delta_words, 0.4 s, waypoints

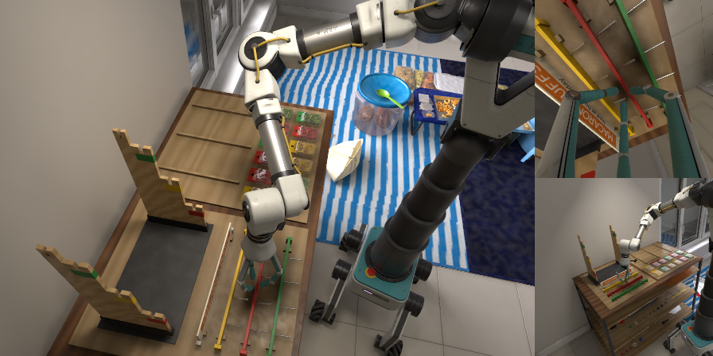R 4 945 388, -3 99 -16, 33 -15 -93, 24, tips 0 -19 200, 16 9 199, -16 9 199. Base. Camera 1020, 3 79 62, 100 -4 0

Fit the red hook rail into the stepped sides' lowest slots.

R down 26 away 3 tipaway 0t500500500i500500500m500500500 B500500500
